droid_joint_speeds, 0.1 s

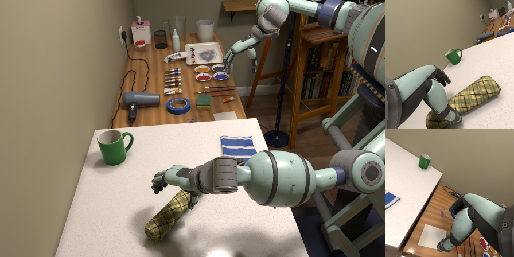R joints 96 50 -84 127 -118 93 -95, 500 -173 165, 0 0 -100, 99 -16 0, 80, tips 15 -1 124, 21 94 125, 4 95 125, -13 95 122. L joints 62 31 -25 50 72 -65 -46, 755 334 75, 22 -14 -97, -75 61 -26, 78, tips 15 0 124, 21 -93 125, 4 -93 125, -12 -94 122. Torso joints 419. Camera 714 911 717, -1 -80 -60, -100 6 -5

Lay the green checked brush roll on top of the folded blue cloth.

[0.00, 0.00, 0.00, 0.00, 0.00, 0.00, 0.00, 0.16, 0.000, 0.000, 0.000, 0.000, 0.000, 0.000, 0.000, 0.000, 0.000, 0.000, 0.000, 0.000, -0.15, -0.06, 0.05, -0.12, 0.03, 0.15, -0.18, 0.18, 0.000, 0.000, 0.000, 0.000, 0.000, 0.000, 0.000, 0.000, 0.000, 0.000, 0.000, 0.000, 0.000]
